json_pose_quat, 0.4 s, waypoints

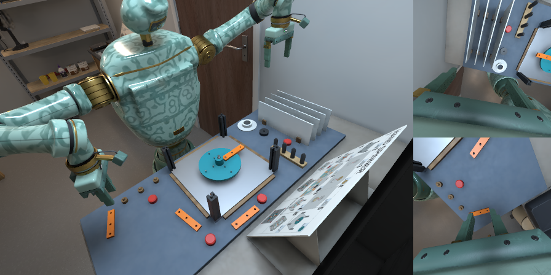R 427 -363 996, 0 0 -100, 92 -40 0, 36. L 384 393 1109, 0 0 -100, 0 -100 0, 110. Base. Camera 893 -313 1452, -65 40 -65, 62 78 -13
{"right": {"position": [0.427, -0.363, 0.996], "rotation": [0.000, 0.838, 0.546, -0.002], "gripper": 0.036}, "left": {"position": [0.384, 0.393, 1.109], "rotation": [0.000, -1.000, 0.000, 0.000], "gripper": 0.110}, "base": [0.000, 0.000, 0.000]}

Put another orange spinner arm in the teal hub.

{"right": {"position": [0.484, -0.282, 0.930], "rotation": [0.001, 0.953, 0.302, 0.001]}, "left": {"position": [0.384, 0.394, 1.108]}}
